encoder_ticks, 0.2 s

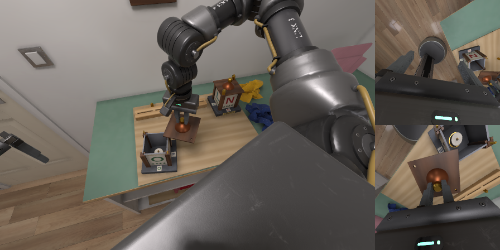R joints 113 35 -112 133 -72 8 56, 406 -235 216, -1 -1 -100, 78 62 -1, 21. L joints 135 30 -106 134 -67 33 -137, 375 184 361, -1 0 -100, 46 -89 0, 110. Torso joints 812. Base. Head -36 53. Camera 110 -44 659, 48 -35 -80, -59 -81 0
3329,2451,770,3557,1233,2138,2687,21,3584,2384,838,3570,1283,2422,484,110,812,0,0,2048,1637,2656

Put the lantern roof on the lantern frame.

3335,2339,807,3504,1247,2175,2624,11,3583,2385,838,3570,1284,2421,484,110,813,0,0,2048,1637,2656
